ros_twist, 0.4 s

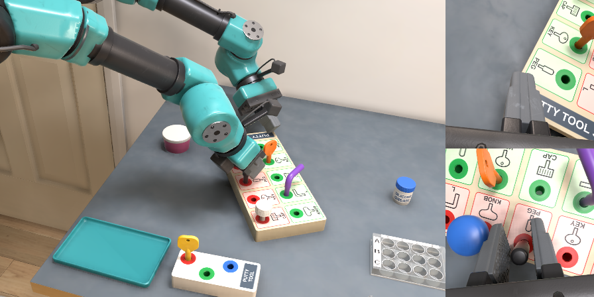R 830 -7 72, 43 37 -82, 65 -76 0, 25. L 888 169 52, 48 -66 -58, -81 -59 0, 0. Camera 763 -773 673, 1 80 -59, 100 1 4

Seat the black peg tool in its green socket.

right_twist: {linear: {x: -0.002, y: 0.002, z: -0.002}, angular: {x: 0.00, y: 0.00, z: 0.00}}
right_gripper: {position: 0.000}
left_twist: {linear: {x: 0.000, y: 0.000, z: 0.000}, angular: {x: 0.00, y: 0.00, z: 0.00}}
left_gripper: {position: 0.000}
